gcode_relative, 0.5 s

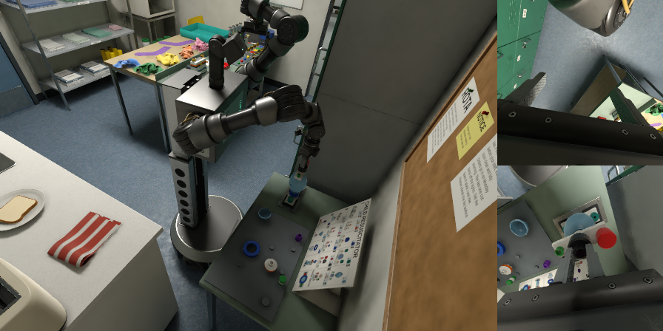R 497 42 1002, 0 0 -100, 33 94 0, 20. L 75 380 1361, -6 14 -99, -99 -12 4, 110. Base. Camera 484 -893 1807, -19 69 -69, 93 35 9

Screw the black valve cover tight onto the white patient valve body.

T1 G91 G1 X-0.3 Y-0.5 Z-0.2 A-0.1 B0.0 C-58.6 S0.1
